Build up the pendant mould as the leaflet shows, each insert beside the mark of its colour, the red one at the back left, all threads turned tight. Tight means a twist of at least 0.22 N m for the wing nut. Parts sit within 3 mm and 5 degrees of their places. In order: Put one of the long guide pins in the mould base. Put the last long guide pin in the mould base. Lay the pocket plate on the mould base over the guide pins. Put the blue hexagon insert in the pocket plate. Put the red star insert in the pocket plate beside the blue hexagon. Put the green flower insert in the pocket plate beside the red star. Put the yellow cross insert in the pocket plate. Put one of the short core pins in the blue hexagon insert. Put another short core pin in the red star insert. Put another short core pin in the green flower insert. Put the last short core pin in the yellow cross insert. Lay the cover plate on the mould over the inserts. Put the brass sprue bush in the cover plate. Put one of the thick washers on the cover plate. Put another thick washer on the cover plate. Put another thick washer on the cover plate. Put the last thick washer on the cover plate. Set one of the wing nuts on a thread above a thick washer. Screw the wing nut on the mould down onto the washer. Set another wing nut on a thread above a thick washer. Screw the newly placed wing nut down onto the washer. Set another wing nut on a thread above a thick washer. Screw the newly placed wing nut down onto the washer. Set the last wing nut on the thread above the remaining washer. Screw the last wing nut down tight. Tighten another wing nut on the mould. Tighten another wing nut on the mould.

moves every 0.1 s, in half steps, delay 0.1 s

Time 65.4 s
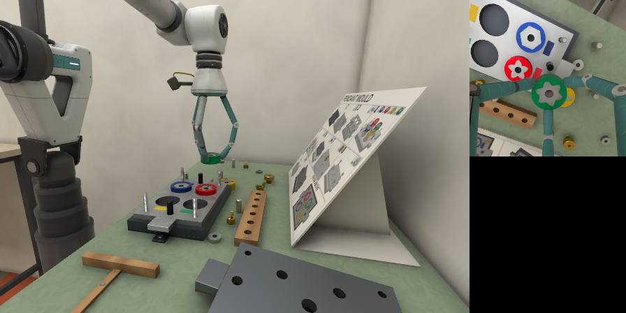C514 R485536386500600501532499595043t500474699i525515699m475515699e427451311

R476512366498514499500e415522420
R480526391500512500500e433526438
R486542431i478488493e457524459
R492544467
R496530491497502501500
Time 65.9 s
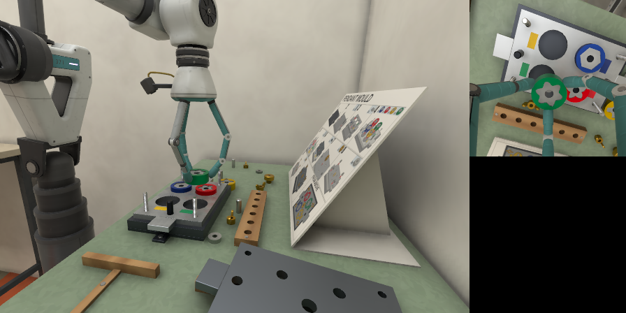C514 R481540362500600501540499592043t500474699i525515699m475515699e414456299

hold
hold
hold
R499514502
R498528499
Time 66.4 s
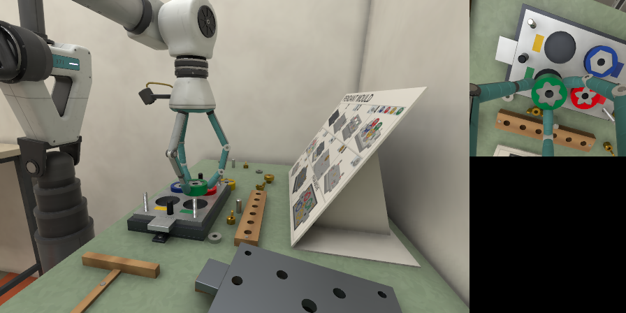C514 R481543361500600500541500591043t500474699i525515699m475515699e415457299

R498536499
R498536499
R499530502
R498526503
Rt500514497i478488493m523489493
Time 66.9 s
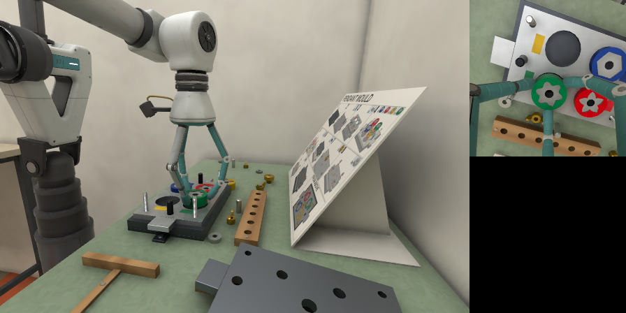C514 R481550360500600500541500591043t500474699i525515699m475515699e416460299

hold
R498502503
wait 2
Rt500507498i488494497m511494497
Rt500501500i500500501m500500501
Rt500499500i501501500m499501500
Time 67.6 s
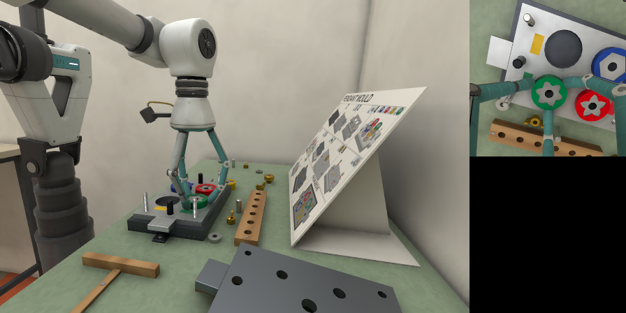C514 R481551360500600500541500591045t500473699i526516699m474516700e416461299

Rt500499500i502501500m499501500
Rt500498500m499501500
Rt500497500i502501500m498501500
Rt500491500i508504500m492504500
Rt500490500i509504500m490505500
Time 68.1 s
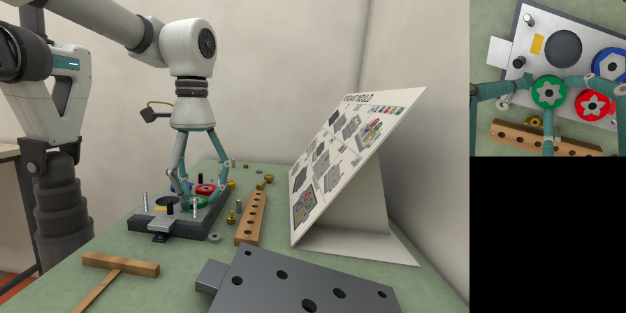C514 R481551360500600500541500591055t500468699i530518699m470518700e416461299

Ri508504500m491504500
Ri505502500m494503499
R499494502m501499500
R499482502m504498500
R499470502i498499500
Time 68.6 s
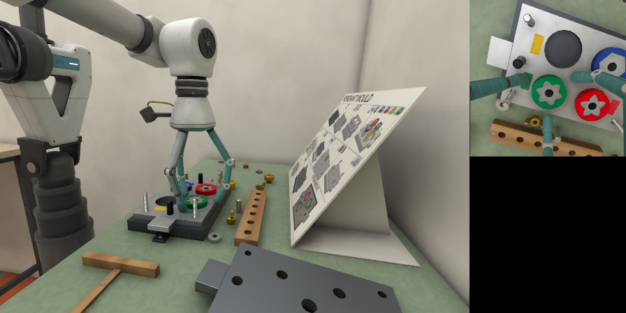C514 R481550360500600500541500591070t500461699i538521699m464521699e416461299

R499464502i497498500
R499470502i497498500
R498482503i498499500
hold
hold
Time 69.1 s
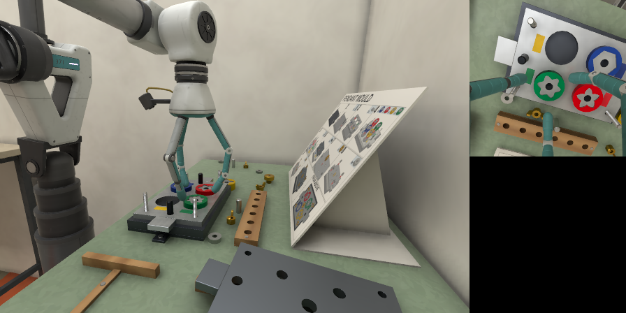C514 R481545360500600500541500591066t500461699i535520699m466520699e415458299

hold
R499474502t500497500i502502500m497501500e494484499
R496454507t500491500i507505500m493504500e493474503
R482452533501508505500t500486500i512507500m488507500
R464470567503514511500t500484500i514508500m486508500
R454488591502520515500t500484500i515508500m485508500
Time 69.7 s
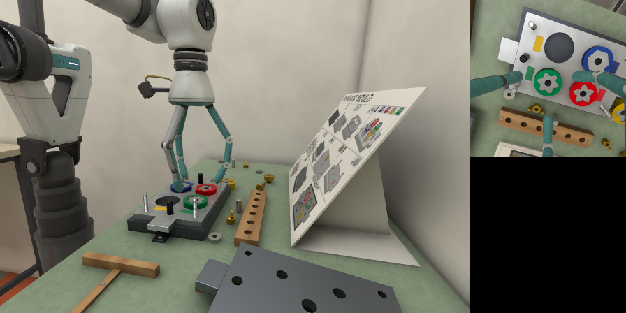C514 R479539363499600500543500590090t500448699i544526700m456526699e416454300

R452498602501520517500t500484500i515508500m485508500
R457500609501520517500t500484500i515508500m485509500e553480551
R463502611501518514500t500484500i514509500m486509500
R471502613502516513500t500484500i514509500m486509500
R472504614500514512500t500484500i514508500m486508500
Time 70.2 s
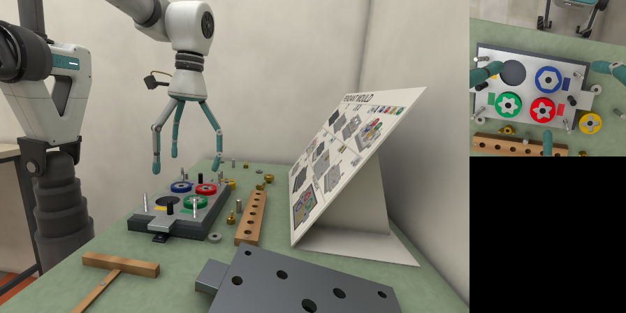C514 R470538385488599502555505583146t500421699i569540700m431540700e427450312

R477510615500512512500t500486500i512507500m488507500
R479518607500512512500e558502570
R484536579e544508550
R489550549501506505500
R494542522
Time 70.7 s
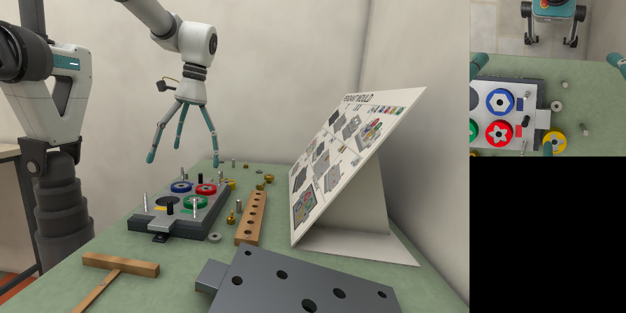C514 R465541406480598502561510579175t500404699i583548700m417548700e438450326

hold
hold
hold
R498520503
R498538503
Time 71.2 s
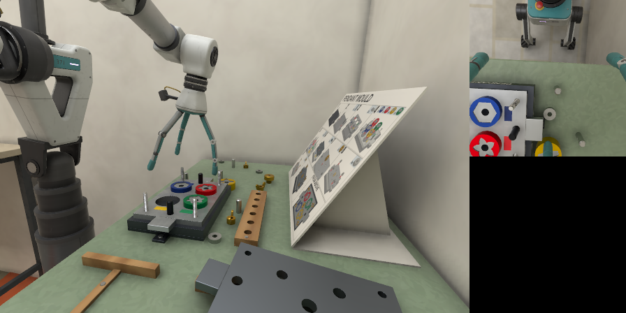C514 R465545408480598503562510578175t500404699i583548700m417548700e439452326

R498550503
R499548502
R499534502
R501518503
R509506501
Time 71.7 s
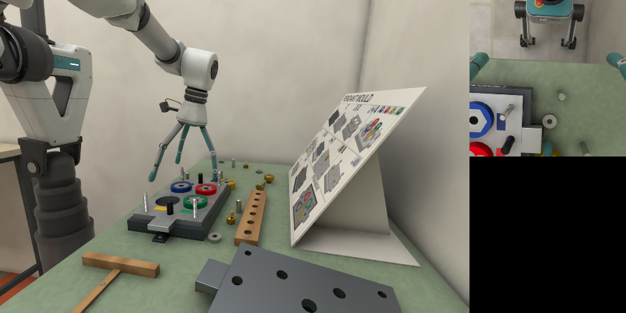C514 R464554408479598503562510578175t500404699i583548700m417548700e441457326

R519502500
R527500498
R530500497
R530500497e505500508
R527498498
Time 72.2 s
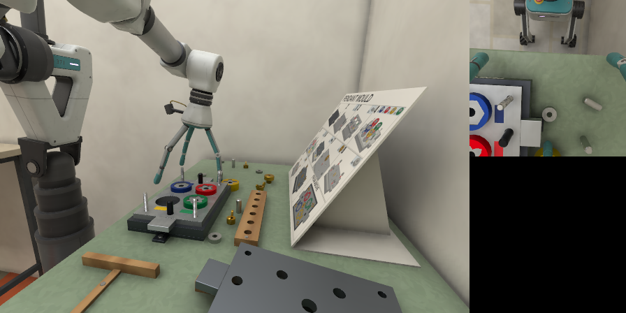C514 R469554407479598503562510578175t500404699i583548700m417548700e442458328

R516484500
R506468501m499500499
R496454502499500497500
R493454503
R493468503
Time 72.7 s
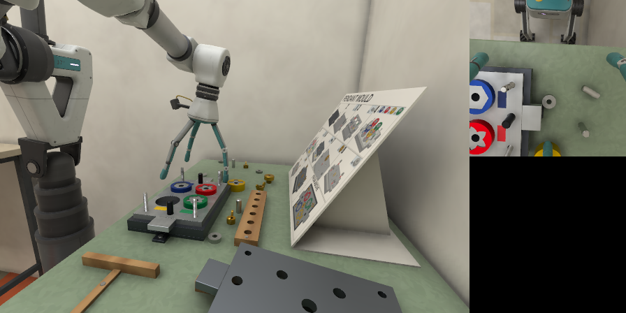C514 R472549407480598503562510578175t500404699i583548700m417548699e441455328

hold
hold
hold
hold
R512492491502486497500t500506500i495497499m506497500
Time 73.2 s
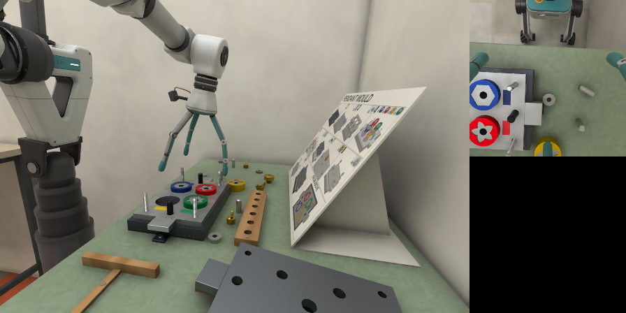C514 R472545407480598503562510578175t500404699i583548700m416548699e441454327

R530486478504470493500t500511500i491494499m511494500
R551486466506450487500t500512500i491494500m511494500e490504482
R567494459506438483500t500512500i490494500m510494500e494510487
R578498468506430483500t500512500i489494500m511494500e500514493
R584500481504426482500t500511500i490494500m511494500e509518505
